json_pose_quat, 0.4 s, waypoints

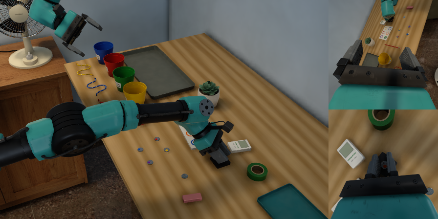R 907 -32 29, 59 -33 -74, -48 -88 0, 19. L 505 269 313, 77 -52 -36, -61 -46 -64, 94. Camera 629 -893 871, 8 80 -60, 99 -11 -1
{"right": {"position": [0.907, -0.032, 0.029], "rotation": [0.092, 0.903, -0.232, 0.349], "gripper": 0.019}, "left": {"position": [0.505, 0.269, 0.313], "rotation": [0.047, -0.642, 0.515, -0.566], "gripper": 0.094}}

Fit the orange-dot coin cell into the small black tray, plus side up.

{"right": {"position": [0.907, -0.032, 0.030], "gripper": 0.034}}
